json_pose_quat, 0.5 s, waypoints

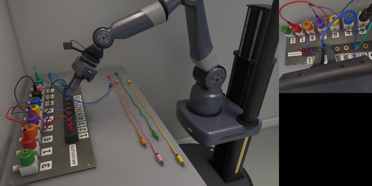R 650 20 129, 62 12 -78, 16 -99 -2, 11. Base. Camera 625 751 498, -27 -84 -48, -95 31 0
{"arm": {"position": [0.650, 0.020, 0.129], "rotation": [0.035, -0.940, -0.075, -0.331], "gripper": 0.011}, "base": [0.000, 0.000, 0.000]}

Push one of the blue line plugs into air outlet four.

{"arm": {"position": [0.651, 0.020, 0.081], "rotation": [0.031, -0.937, -0.085, -0.338], "gripper": 0.000}}
